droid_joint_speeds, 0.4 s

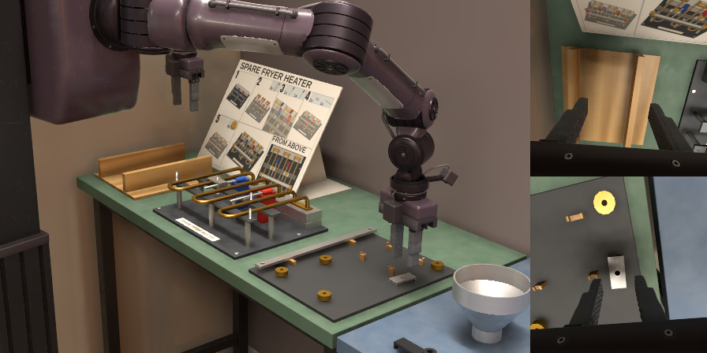R joints 89 70 -122 81 -57 4 -61, 438 -487 62, 1 0 -100, -29 -96 0, 36. L joints 101 36 -118 70 -72 16 -65, 585 284 192, 0 0 -100, -17 -99 0, 70. Torso joints 793. Base. Camera -755 -1248 702, 69 65 -33, 68 -73 0

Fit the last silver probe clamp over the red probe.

[-0.02, -0.02, 0.00, -0.01, 0.01, 0.00, 0.00, 0.67, 0.00, 0.00, 0.00, 0.00, 0.00, 0.00, 0.00, 0.37, 0.000, 0.000, 0.000, 0.000]
